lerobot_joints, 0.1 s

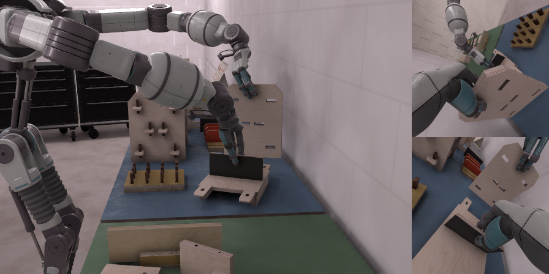R joints 96 59 -107 84 116 -34 -62, 751 -366 119, 19 -9 -98, 41 91 0, 4, tips 22 46 153, 33 70 154, 10 70 154. L joints 107 19 -105 69 131 -42 -90, 849 -104 300, 47 -18 -87, 36 93 0, 19, tips 22 -39 153, 34 -79 154, 8 -78 155. Torso joints 543. Base. Camera 560 -1707 565, 6 96 -26, 100 -7 -1
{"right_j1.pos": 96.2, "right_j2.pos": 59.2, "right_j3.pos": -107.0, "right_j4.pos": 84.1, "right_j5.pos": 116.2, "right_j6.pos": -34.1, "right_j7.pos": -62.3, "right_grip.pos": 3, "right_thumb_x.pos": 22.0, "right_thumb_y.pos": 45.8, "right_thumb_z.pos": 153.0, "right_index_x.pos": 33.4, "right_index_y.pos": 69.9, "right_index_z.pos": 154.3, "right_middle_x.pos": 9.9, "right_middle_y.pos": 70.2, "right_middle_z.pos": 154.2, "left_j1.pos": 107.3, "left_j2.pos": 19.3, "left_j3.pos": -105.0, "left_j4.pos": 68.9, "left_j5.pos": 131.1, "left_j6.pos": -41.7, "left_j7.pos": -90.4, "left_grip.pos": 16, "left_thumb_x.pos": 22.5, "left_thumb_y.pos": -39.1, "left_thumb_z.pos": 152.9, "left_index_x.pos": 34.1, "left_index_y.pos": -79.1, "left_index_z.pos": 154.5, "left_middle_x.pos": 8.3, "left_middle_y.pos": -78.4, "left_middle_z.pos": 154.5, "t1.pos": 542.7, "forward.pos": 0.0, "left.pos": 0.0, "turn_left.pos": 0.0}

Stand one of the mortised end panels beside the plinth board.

{"right_j1.pos": 95.9, "right_j2.pos": 59.1, "right_j3.pos": -107.1, "right_j4.pos": 84.0, "right_j5.pos": 116.2, "right_j6.pos": -33.9, "right_j7.pos": -62.4, "right_grip.pos": 0, "right_thumb_x.pos": 25.6, "right_thumb_y.pos": 65.8, "right_thumb_z.pos": 146.0, "right_index_x.pos": 32.4, "right_index_y.pos": 61.9, "right_index_z.pos": 151.3, "right_middle_x.pos": 8.0, "right_middle_y.pos": 58.2, "right_middle_z.pos": 148.2, "left_j1.pos": 107.1, "left_j2.pos": 16.1, "left_j3.pos": -105.3, "left_j4.pos": 68.6, "left_j5.pos": 130.3, "left_j6.pos": -40.3, "left_j7.pos": -88.4, "left_grip.pos": 4, "left_thumb_x.pos": 22.0, "left_thumb_y.pos": -60.3, "left_thumb_z.pos": 145.9, "left_index_x.pos": 32.1, "left_index_y.pos": -68.4, "left_index_z.pos": 151.3, "left_middle_x.pos": 7.7, "left_middle_y.pos": -66.6, "left_middle_z.pos": 149.6, "t1.pos": 543.5, "forward.pos": -0.1, "left.pos": 0.0, "turn_left.pos": 0.0}
